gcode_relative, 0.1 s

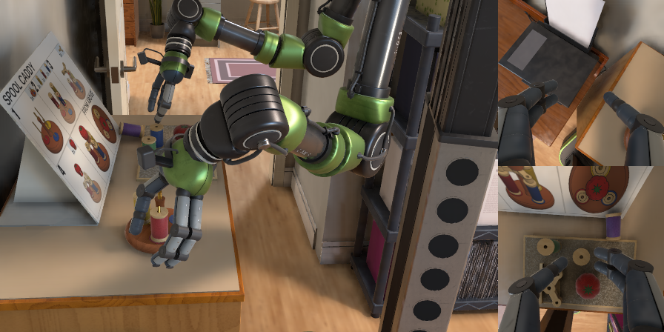R 563 -10 1086, 31 13 -94, 39 -92 0, 38, tips 0 -28 145, 12 27 146, -12 27 146. L 387 582 1158, 35 35 -87, 71 -71 0, 67, tips 0 43 145, 12 -42 146, -12 -42 146. Base. Camera 173 1203 1629, 12 -87 -47, -99 -16 5

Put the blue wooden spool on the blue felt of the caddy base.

T1 G91 G1 X0.0 Y0.6 Z-1.7 A0.0 B0.0 C0.0 S38.1
T2 G91 G1 X0.0 Y0.0 Z0.0 A0.0 B0.0 C0.0 S67.5
